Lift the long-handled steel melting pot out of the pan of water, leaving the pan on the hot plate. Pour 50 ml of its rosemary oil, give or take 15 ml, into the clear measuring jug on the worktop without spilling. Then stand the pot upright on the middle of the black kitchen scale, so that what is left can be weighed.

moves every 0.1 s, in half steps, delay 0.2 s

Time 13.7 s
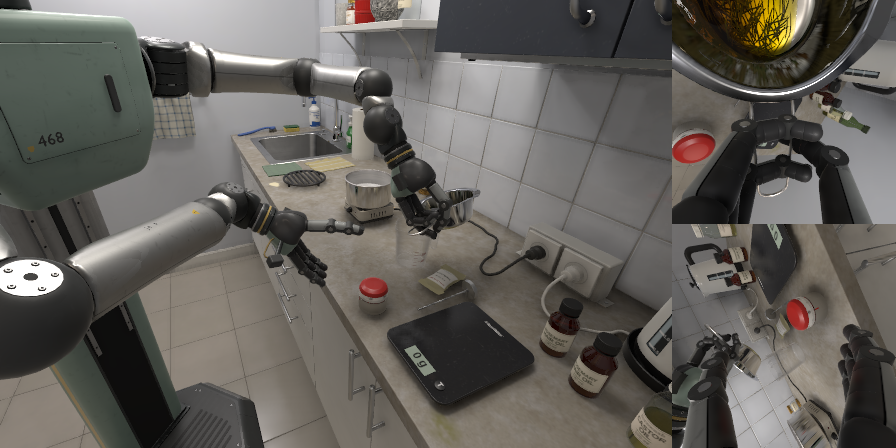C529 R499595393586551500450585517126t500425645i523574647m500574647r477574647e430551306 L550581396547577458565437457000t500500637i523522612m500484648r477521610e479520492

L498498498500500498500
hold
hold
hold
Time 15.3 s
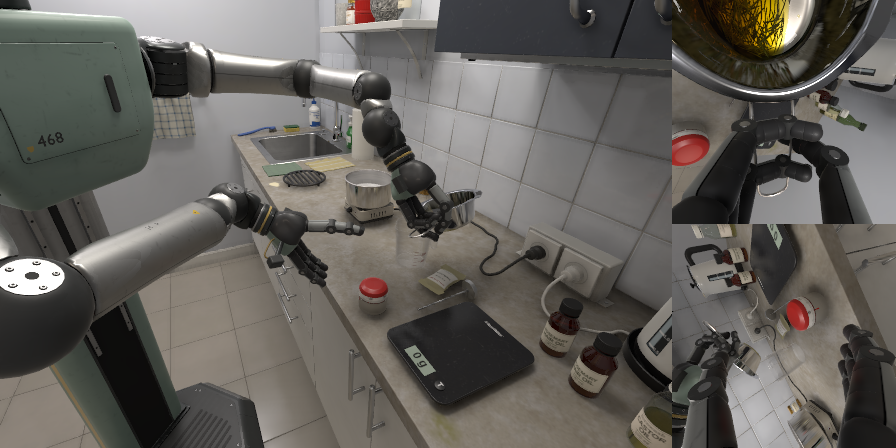C529 R499595393587550500451585517126t500425645i523574647m500574647r477574647e430550306 L550581395549576457563435458000t500500637i523522612m500484648r477521610e479521492

L490496502491500482500
L491496503491500482500
L492498501492500485500
L492498501494500485500
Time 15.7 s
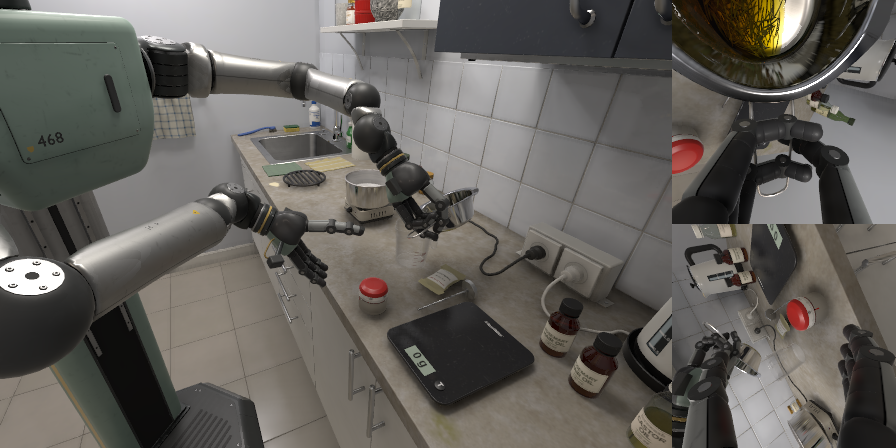C529 R499595393587550500451585517126t500425645i523574647m500574647r477574647e430550306 L549581396556568452556427462000t500500637i523522612m500484648r477521610e476523497

L492498501494500487500
L494496501495500491500
hold
hold
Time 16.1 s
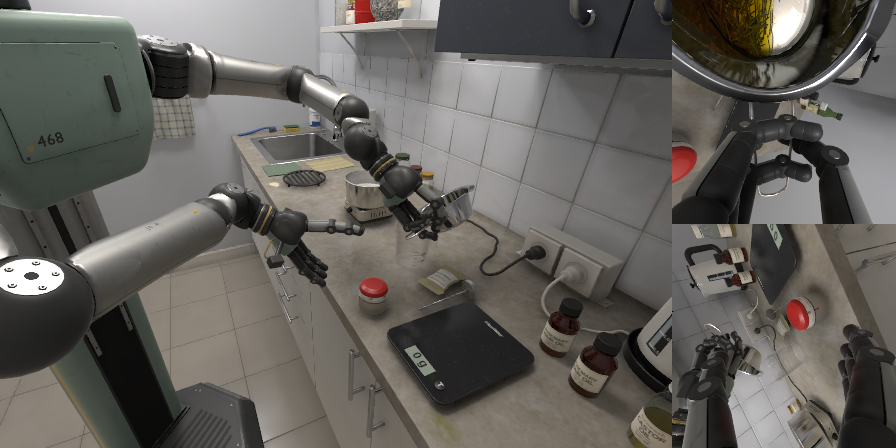C529 R499595393587550500451585517126t500425645i523574647m500574647r477574647e430550306 L549581396562559449549420467000t500500637i523522612m500484648r477521610e472525501

hold
hold
hold
R496498499 L496496499499500496500
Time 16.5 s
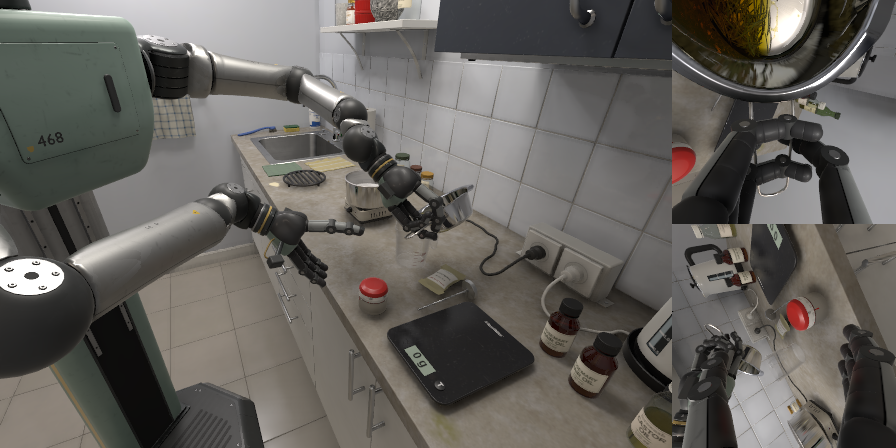C529 R499595393587550500451585517126t500425645i523574647m500574647r477574647e430550306 L549581396563558448549419467000t500500637i523522612m500484648r477521610e471526502

L494496501497500493500
L494498501499500494500
L494496499499500492500
L494496499497500491500
